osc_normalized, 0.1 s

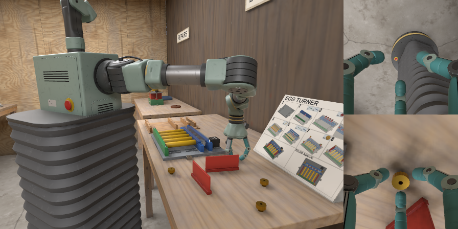R 361 -510 18, 0 1 -100, -71 -71 0, 40, tips 0 -28 147, 24 14 147, -24 14 146. L 340 301 164, 0 0 -100, 78 -63 0, 54, tips 0 35 147, 31 -18 147, -31 -18 147. Base. Camera -498 -728 387, 83 51 -21, 52 -86 -2

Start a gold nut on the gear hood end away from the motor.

[0.000, 0.000, 0.000, 0.000, 0.000, 0.000, 0.44, 0.000, 0.000, 0.000, 0.000, 0.000, 0.000, 0.000, 0.000, 0.000, 0.000, 0.000, 0.000, 0.000, 0.000, 0.000, 0.24, 0.000, 0.000, 0.000, 0.000, 0.000, 0.000, 0.000, 0.000, 0.000, 0.000, 0.000, 0.000]
